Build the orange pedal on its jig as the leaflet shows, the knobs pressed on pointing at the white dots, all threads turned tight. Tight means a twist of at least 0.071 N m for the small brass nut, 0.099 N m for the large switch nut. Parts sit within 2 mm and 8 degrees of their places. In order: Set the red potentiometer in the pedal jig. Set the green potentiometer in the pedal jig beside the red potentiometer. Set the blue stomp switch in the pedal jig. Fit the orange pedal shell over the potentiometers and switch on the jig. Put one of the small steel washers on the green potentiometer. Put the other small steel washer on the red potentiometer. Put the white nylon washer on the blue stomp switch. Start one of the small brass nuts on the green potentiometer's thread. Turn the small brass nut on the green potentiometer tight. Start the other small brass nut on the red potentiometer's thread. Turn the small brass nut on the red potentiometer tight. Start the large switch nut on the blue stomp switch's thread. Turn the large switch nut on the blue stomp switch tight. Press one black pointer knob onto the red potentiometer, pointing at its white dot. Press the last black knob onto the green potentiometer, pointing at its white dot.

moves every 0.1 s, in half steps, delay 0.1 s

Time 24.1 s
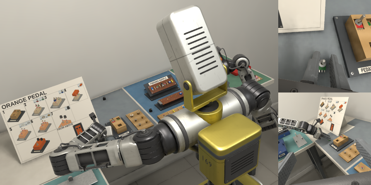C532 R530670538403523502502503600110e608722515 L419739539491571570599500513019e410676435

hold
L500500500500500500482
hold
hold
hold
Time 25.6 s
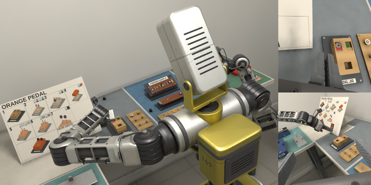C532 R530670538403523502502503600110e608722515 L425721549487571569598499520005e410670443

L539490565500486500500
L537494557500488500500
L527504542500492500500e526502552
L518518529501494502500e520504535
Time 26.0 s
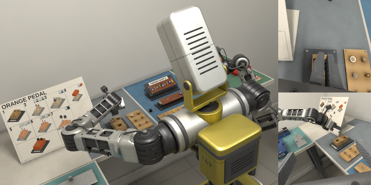C532 R530670538403523502502503600110e608722515 L434718563479571567595500530005e416671461

L508522516
L503522505
L500514500
L499506498
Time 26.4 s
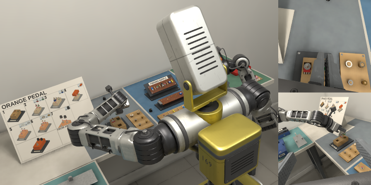C532 R530670538403523502502503600110e608722515 L436722567477571567595500533005e420673466

hold
hold
hold
L500510500499500498500
L500520500
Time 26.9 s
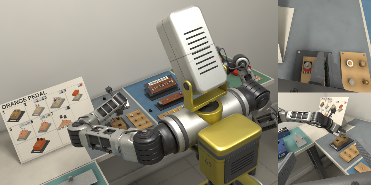C532 R530670538403523502502503600110e608722515 L436723567477571567595500533005e419673465

L500522500
L501518502
hold
hold
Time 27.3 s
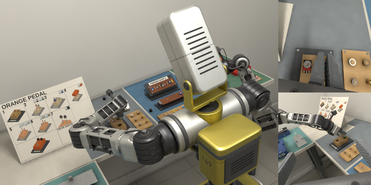C532 R530670538403523502502503600110e608722515 L436727567477571567595500533005e420675466

L500500500
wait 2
L500502500
L499506498
L500508500
L500506500
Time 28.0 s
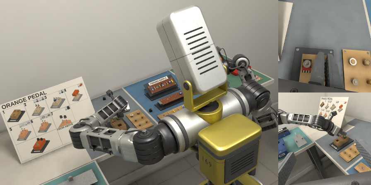C532 R530670538403523502502503600110e608722515 L436728567477571567595500533005e420676466

L502504499
L500504500
L500504500
L500504500
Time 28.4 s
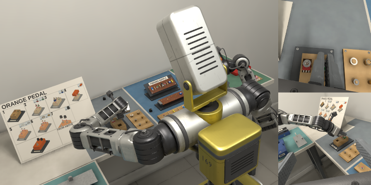C532 R530670538403523502502503600110e608722515 L436729567477571567595500533005e420676466

L500506500
L500510500
L500508500
hold
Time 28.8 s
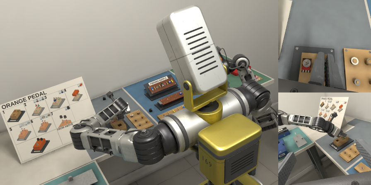C532 R530670538403523502502503600110e608722515 L436730567477571567595500532005e421677466

L499506498
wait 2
L499506498497492499500
L499506498497484499500
L500504500498488501500
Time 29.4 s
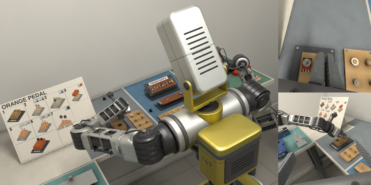C532 R530670538403523502502503600110e608722515 L436730567475571566593500536005e421677466

L500504500
hold
hold
L503506501500516500500
L503504501500532500500
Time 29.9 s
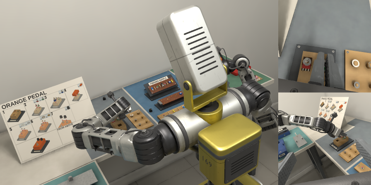C532 R530670538403523502502503600110e608722515 L436730567472571565592500539005e422678467

L503504501499524498500
hold
L502502499500502500500
hold
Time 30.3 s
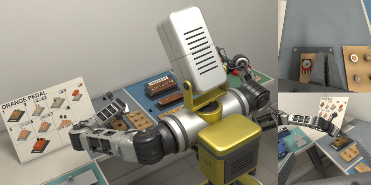C532 R530670538403523502502503600110e608722515 L436731567482571568597500525005e420677465

hold
hold
L500502500500500500520
hold
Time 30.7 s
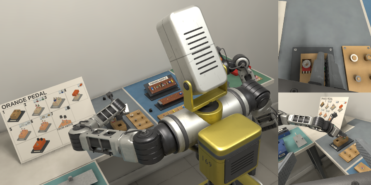C532 R530670538403523502502503600110e608722515 L436731567482571568597500525005e420677464

hold
hold
hold
hold
L500476500
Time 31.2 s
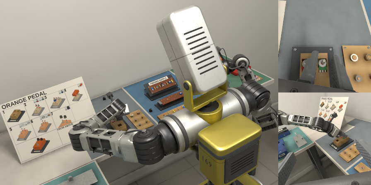C532 R530670538403523502502503600110e608722515 L437731567482571568597500525025e420677464

L498454494e490472492
L492446469500498500500e479462475
L487448439500496500505e468470447
L479458411500494500500e462482418
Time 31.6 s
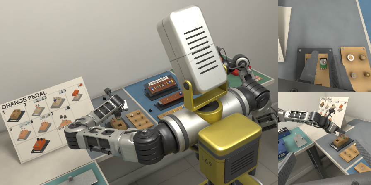C532 R531670538403523502502503600110e608722515 L436722563482571568597500526025e417672462

L474468393503494501504e463484401
L472474385503494501500
L472474385503494501503
L474476393503494501500
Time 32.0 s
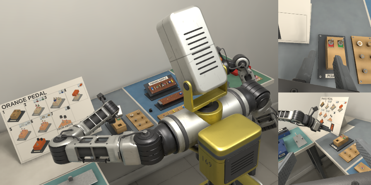C532 R530670538403523502502503600110e608722515 L430714540478569569595500530036e410668441

L477480401503494501500
L479482411
L482484424500496500504
L486486438500496500500
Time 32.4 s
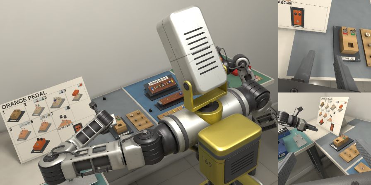C532 R530670538403523502502503600110e608722516 L425710519476568569594500533040e409666418

L488488448501496502500
L490492462
L493494474
L496498486
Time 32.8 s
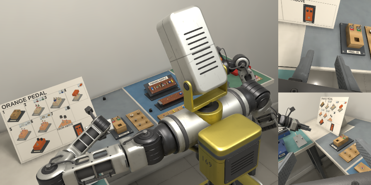C532 R530670538403523502502503600110e608722516 L423708509473567569593500536040e412664404

hold
hold
hold
B500500499
B500500494
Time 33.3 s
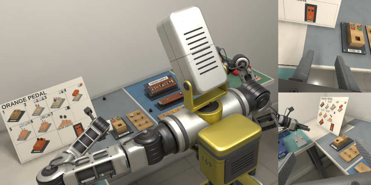C532 R530670538403523502502503600110e608722516 L422707507473567569593500536040e412664402

B500500488
B500500481
B500500474
L501500502 B500500468
